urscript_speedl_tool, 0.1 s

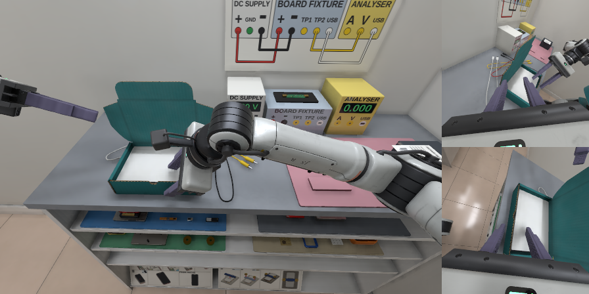R -118 378 312, -51 80 30, 1 -34 94, 58. L -309 256 406, 82 53 23, 49 -42 -76, 45. Base. Camera 1282, 0 66 75, 100 0 0

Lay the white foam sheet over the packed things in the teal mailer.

speedl(in_tool([0.000, 0.000, 0.000, 0.00, 0.00, 0.00]), a=5) # right
rq_move(140) # right
speedl(in_tool([0.040, -0.013, -0.023, 0.13, -0.28, 0.64]), a=5) # left
rq_move(165) # left
set_base([0.000, 0.000, 0.00])
